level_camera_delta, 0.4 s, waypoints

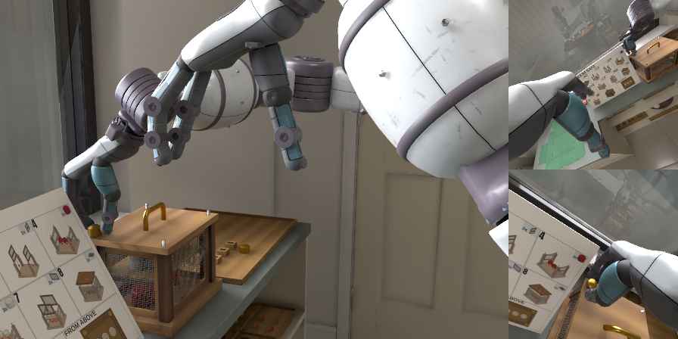R -287 352 1086, 3 100 0, -92 3 39, 27, tips 21 34 153, 33 82 155, 9 81 154. L -26 133 665, 0 100 -1, 94 0 -33, 119, tips 21 14 152, 30 -130 154, 6 -130 154. Base. Camera 543, 0 23 97, 100 0 0

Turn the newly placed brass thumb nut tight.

R500502502499471500490t500505500i500494500m500494500 L500500499500500500500 B500500500
